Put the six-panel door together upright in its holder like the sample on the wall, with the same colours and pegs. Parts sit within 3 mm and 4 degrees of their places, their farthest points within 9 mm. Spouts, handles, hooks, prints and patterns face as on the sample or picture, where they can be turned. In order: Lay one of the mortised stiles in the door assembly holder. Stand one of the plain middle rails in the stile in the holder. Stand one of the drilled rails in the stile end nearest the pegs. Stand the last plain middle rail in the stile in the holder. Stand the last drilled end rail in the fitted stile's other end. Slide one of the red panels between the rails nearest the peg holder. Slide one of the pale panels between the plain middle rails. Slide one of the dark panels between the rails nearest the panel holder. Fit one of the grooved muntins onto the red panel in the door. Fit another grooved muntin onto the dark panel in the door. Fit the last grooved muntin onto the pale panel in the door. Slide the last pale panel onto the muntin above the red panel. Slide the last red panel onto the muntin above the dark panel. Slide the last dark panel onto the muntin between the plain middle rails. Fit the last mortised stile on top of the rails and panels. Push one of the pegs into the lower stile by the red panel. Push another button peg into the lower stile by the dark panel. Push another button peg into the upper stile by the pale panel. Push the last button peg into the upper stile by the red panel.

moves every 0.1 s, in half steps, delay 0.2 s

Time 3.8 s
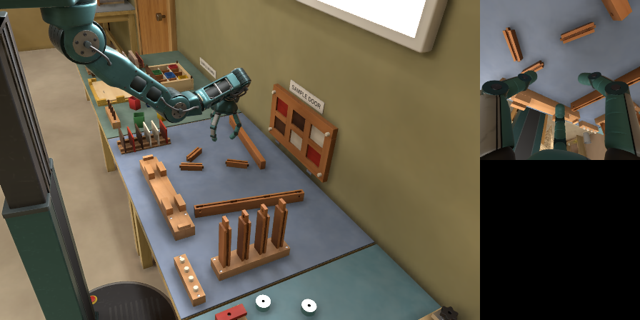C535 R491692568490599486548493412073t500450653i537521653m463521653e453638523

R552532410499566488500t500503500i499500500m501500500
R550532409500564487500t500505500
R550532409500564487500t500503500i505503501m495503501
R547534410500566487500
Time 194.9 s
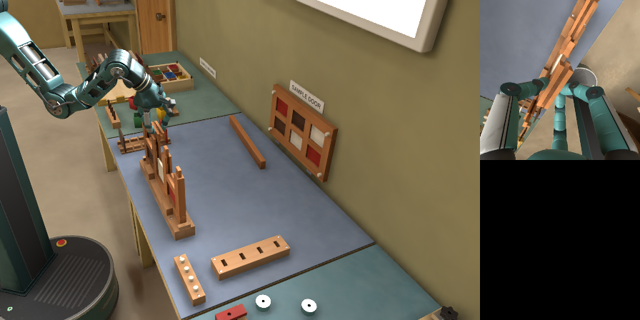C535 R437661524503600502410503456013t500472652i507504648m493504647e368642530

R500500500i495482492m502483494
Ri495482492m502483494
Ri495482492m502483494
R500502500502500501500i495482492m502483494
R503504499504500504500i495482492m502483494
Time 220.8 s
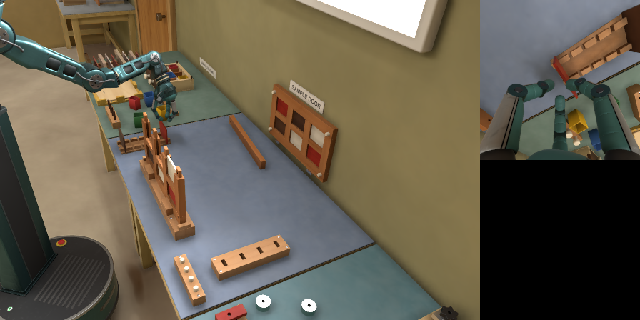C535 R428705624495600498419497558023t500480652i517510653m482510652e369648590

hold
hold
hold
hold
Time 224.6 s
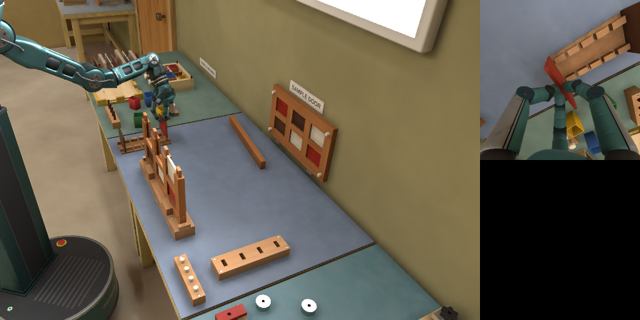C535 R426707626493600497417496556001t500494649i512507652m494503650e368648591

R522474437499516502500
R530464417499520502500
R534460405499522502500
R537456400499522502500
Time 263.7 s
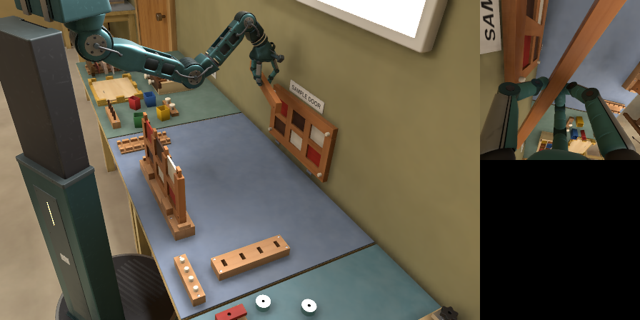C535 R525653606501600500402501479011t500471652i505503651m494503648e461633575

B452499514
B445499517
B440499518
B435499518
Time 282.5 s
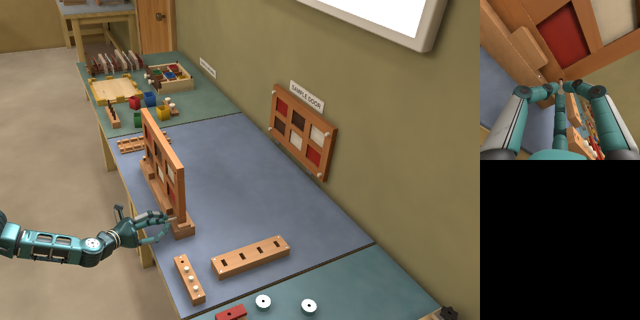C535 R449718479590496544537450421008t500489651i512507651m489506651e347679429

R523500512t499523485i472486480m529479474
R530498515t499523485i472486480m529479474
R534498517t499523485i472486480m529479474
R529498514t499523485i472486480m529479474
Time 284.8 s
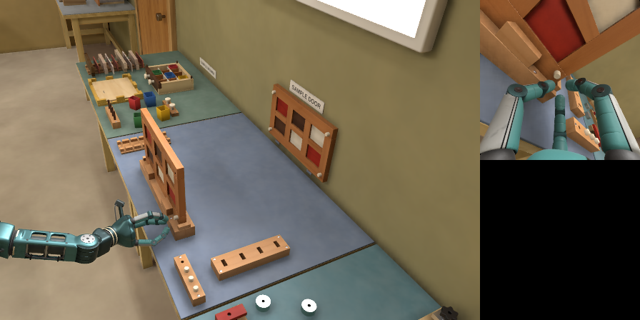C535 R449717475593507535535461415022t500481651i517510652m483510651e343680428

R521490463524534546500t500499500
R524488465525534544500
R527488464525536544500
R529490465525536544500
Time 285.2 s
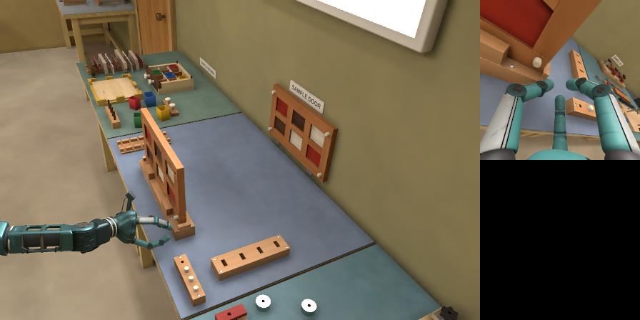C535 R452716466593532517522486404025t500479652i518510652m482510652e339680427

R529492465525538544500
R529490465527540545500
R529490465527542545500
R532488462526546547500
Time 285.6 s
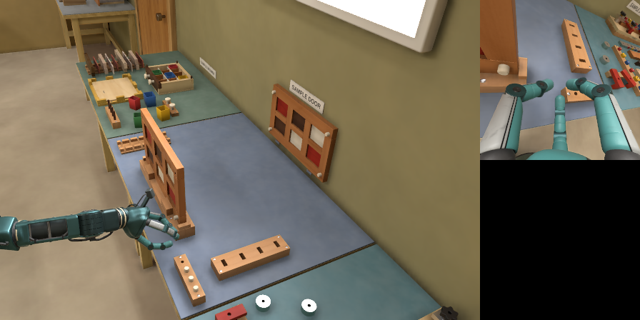C535 R458714459582557502498507400025t500479652i518510652m482510652e344680428

R532488462526548547500
R531488464527550549500
R530490466525550548500
R530490466523552547500
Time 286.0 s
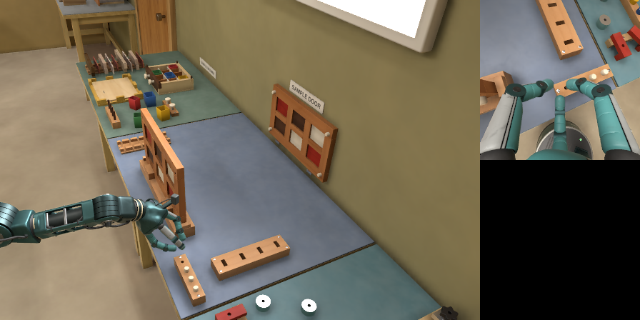C535 R463712451558581492462519409025t500479652i518510652m482510652e356677429

R529494465523552547500
R528496467521552547500
R524500470519550543500
R519508476516540535500
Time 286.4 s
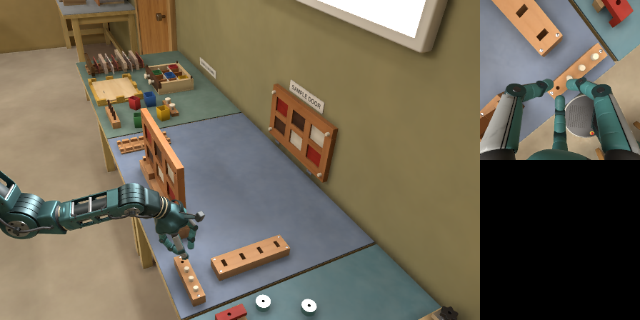C535 R469711443525597493427513433025t500479652i518510652m482510652e374669430

R511518483512528526500
R504522491506516514500
R502518496
R500514500500502500500
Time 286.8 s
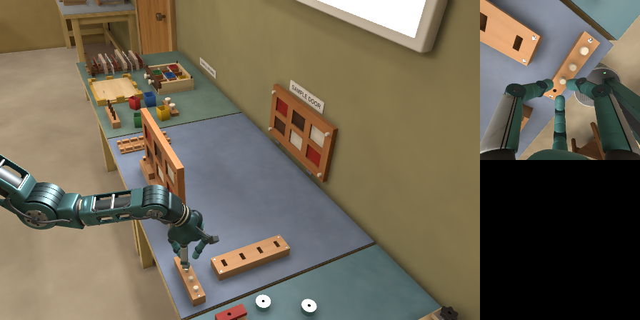C535 R471714439500600500411500454025t500479652i518510652m482510652e389659428

R500510500
hold
R500502500
hold
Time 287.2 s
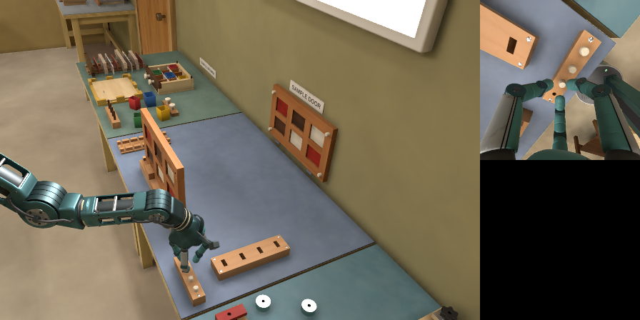C535 R472717439500600500410500456025t500479652i518510652m482510652e390658428

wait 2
R495512497
R491524496
R491530496
R496524498
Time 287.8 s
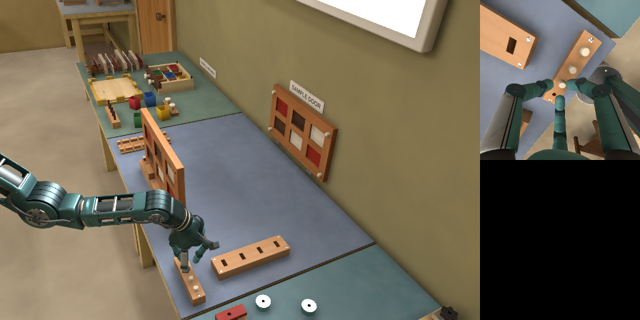C535 R471717438500600500410500456025t500479652i518510652m482510652e390658428

R497516501
hold
hold
hold
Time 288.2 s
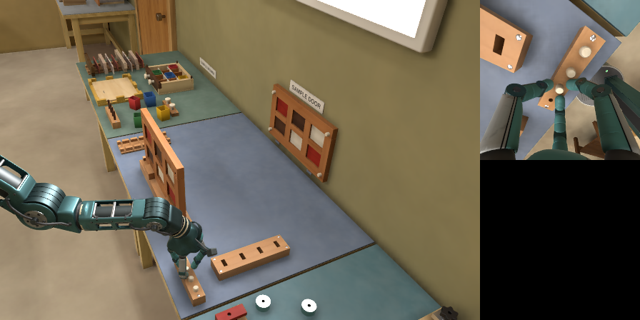C535 R470722438500600500410500456025t500479652i518510652m482510652e389659428

Rt500504500i496498500m504498500
hold
Rt500504500i496498500m504498500
Rt500504500i496497500m505497500
Rt500504500i496498500m504497500
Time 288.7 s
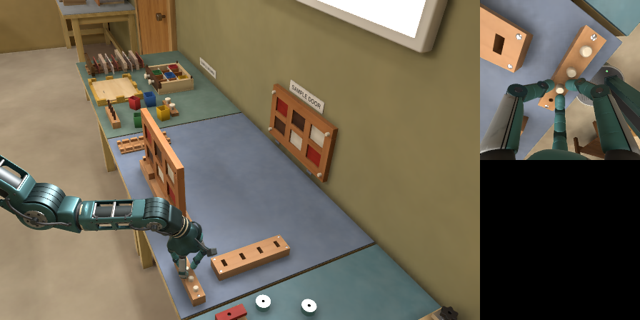C535 R470722438500600500410500456020t500481652i516509653m484509653e389659428

Rt500504500i496497500m504497500
Rt500501500i499499500m501499500
Rt500509495i487492492m513492492
Rt500519489i475486482m525486482
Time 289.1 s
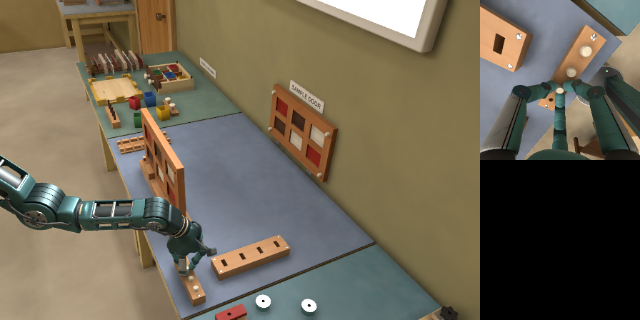C535 R470722438500600500410500456012t500485653i513507653m488507653e389659428

Rt500526483i468481472m532481472
R500494500i469482474m531482474
R500482500t500524485
R500468500
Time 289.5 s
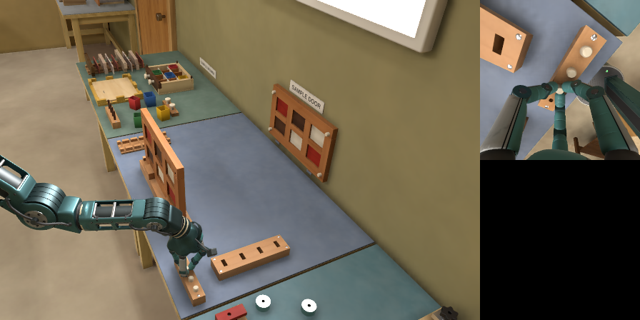C535 R470723438500600500410500456008t500487651i511506652m489506651e389659428

R500456500
R500460500
R500478500
hold
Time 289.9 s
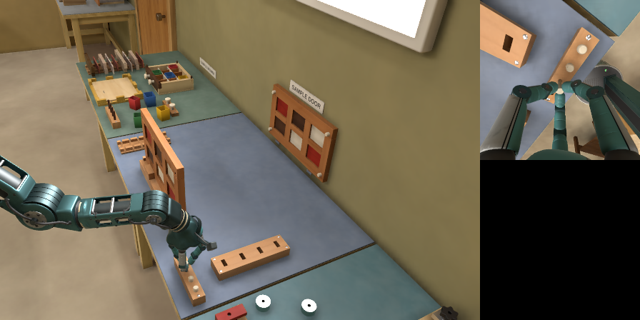C535 R470716438500600500410500456008t500487651i511506652m489506651e388659428

hold
R502490505498496499500
R502478514496490496500
R504460527492480494500
R504446538490472493500
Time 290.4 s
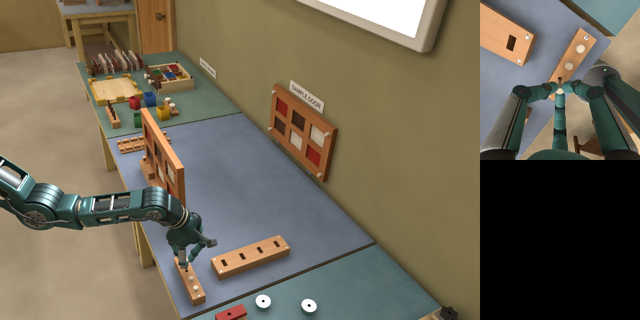C535 R470714438500600499411500455008t500487651i511506652m489506651e388659428

R504426549487464489500
R503418557484458487500
R503410562483456485500
R501408561483456485500
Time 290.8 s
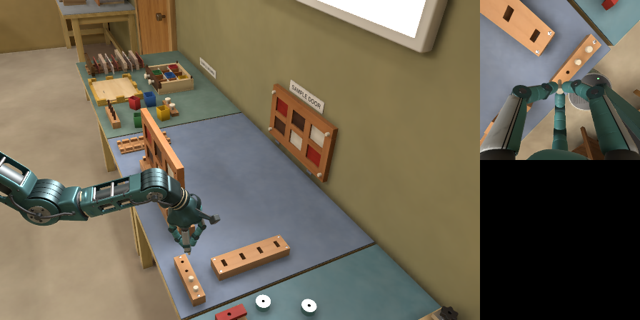C535 R471703445507600493420501440008t500487651i511506652m489506651e389658432

R498410562484456483500
R495410563484456483500
R491412563483456480500
R487414563485456477500
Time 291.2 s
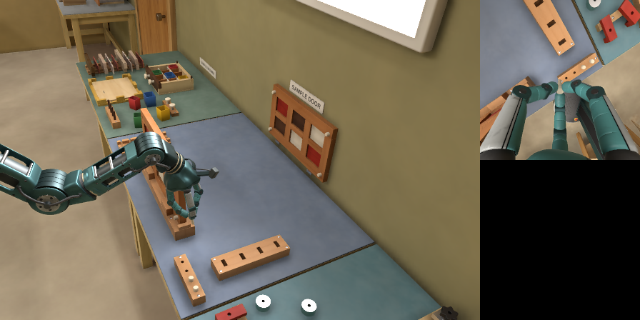C535 R472684458522597485443500418008t500487651i511506652m489506651e391656439

R480420566485458472500
R474426570485460468500
R464438576485460463500
R454450578485462459500
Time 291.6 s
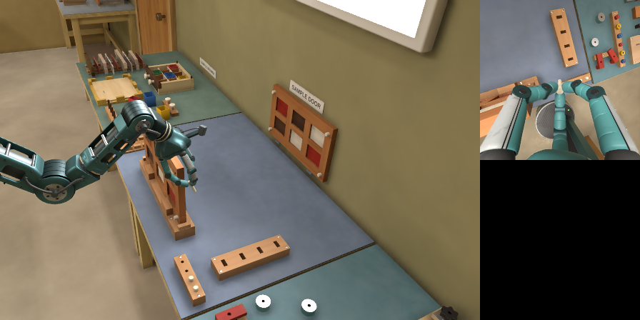C535 R470666471542589484471497404008t500487651i511506652m489506651e391654446

R442468580486464457500
R435482581487468455500
R428496580488472456500
R425504579490474457500
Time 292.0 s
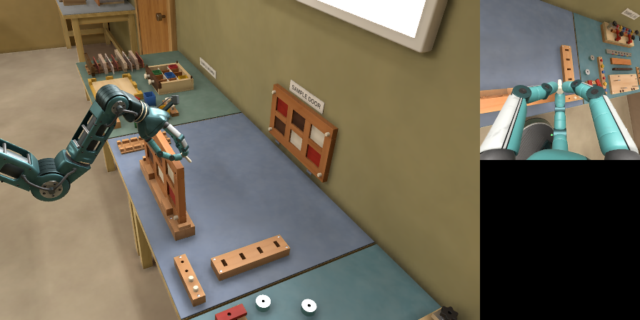C535 R462655487569572490496490401008t500487651i511506652m489506651e381659453

R422510575492474458500
R422514575492476458500
R420518574493478461500
R420520574494478463500
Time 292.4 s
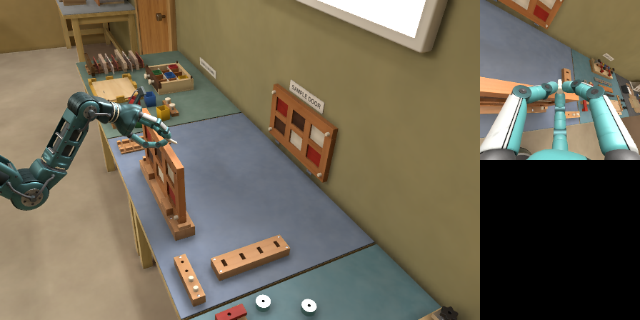C535 R448655504588547501511481402008t500487651i511506652m489506651e363670454

R420522574493476465500
R420524574491476469500
R420524574491476473500
R423526573490474475500
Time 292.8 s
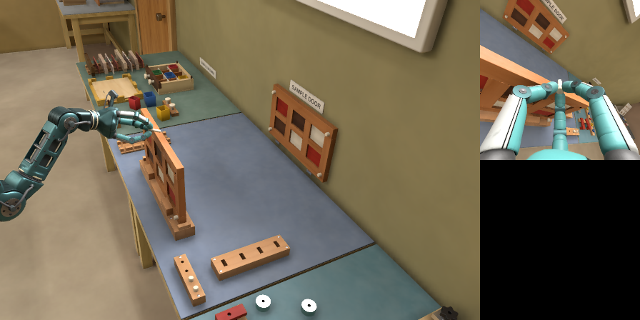C535 R432658520596522514520472406008t500487651i511506652m489506651e348676449

R425526574488474479500
R426526572488474483500
R434524565489476486500
R445520553490480488500
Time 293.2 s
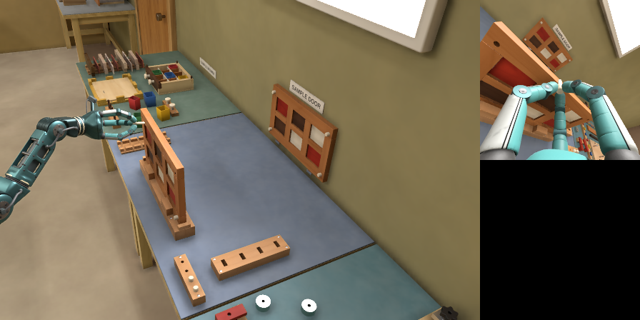C535 R416662535595506530530460413008t500487651i511506652m489506651e341677447

R461514538493486492500
R474508525496492496500
R487504512496496498500
hold
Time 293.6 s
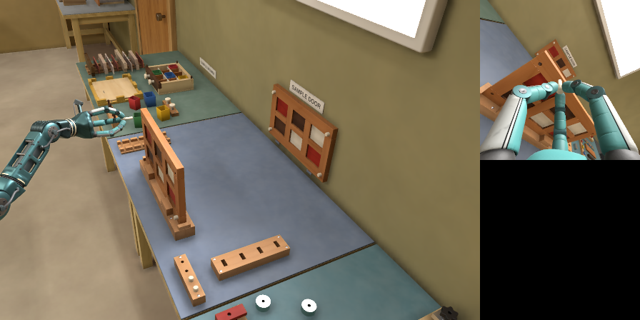C535 R404666547591501543537451421008t500487651i511506652m489506651e339677449

hold
hold
hold
hold
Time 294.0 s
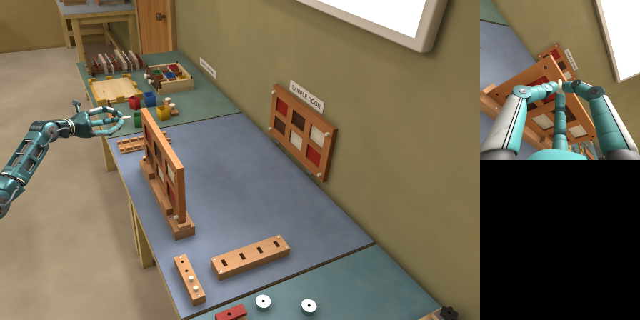C535 R402667549590501544538450422008t500487651i511506652m489506651e339677450

R502500501
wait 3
R501504498
R501512498e501512498
R500524500e500526500
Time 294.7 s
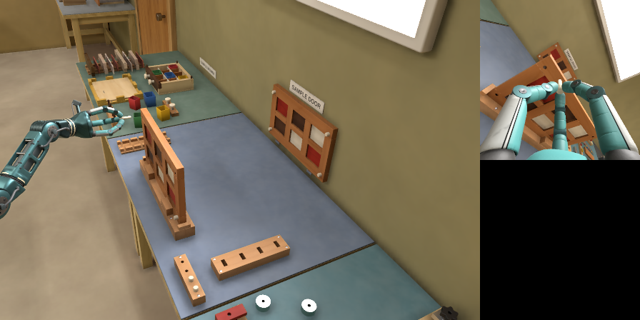C535 R403667549590501544538450422008t500487651i511506652m489506651e339677450

R500536500e500538500
R499546502e501542498
R500554500e499544497
R500554500e499544497
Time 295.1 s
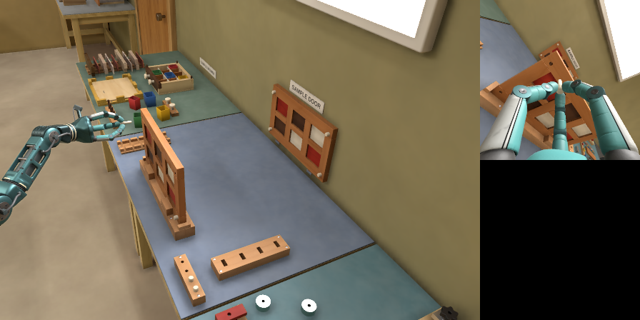C535 R403672549590501544538450422008t500487651i511506652m489506651e339681449

R500546500e499544497
R500542500e500544500
R500542500e500544500
R500540500e500544500
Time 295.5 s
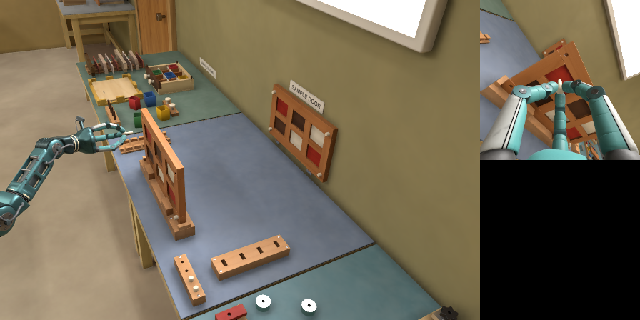C535 R403683549590501544538450422008t500487651i511506652m489506651e339690449

R500542500e500544500
R500542500e500544500
R500542500e500544500
R500544500e500544500
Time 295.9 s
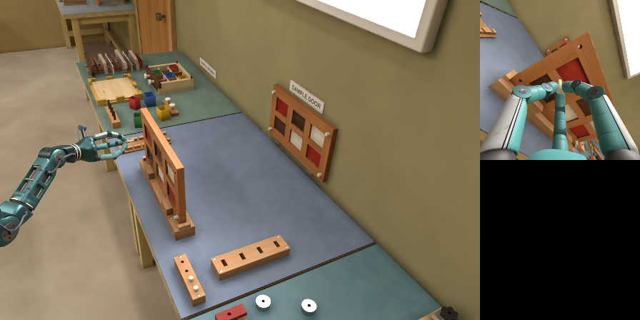C535 R403692549590501544538450422008t500487651i511506652m489506651e339699449

R500544500e500544500
R500544500e500544500
R500542500e500544500
R500540500m531484475e500544500
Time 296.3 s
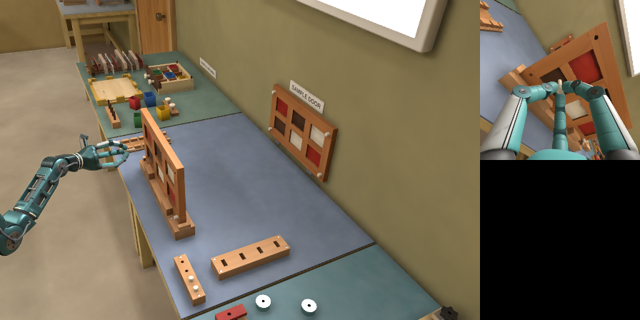C535 R403701549590501544538450422008t500487651i511506652m489506651e339708449

R500534500e501544503
R500522500e501532503
hold
hold
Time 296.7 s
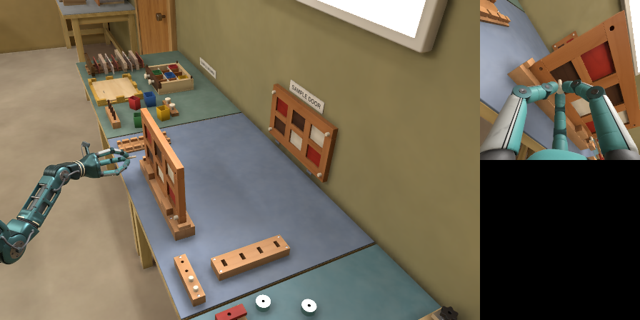C535 R403709549590501544538450422008t500487651i511506652m489506651e339718449

R500502500
R499510506
R496520516i469483474m531484475
R496532531i469483474m531484475
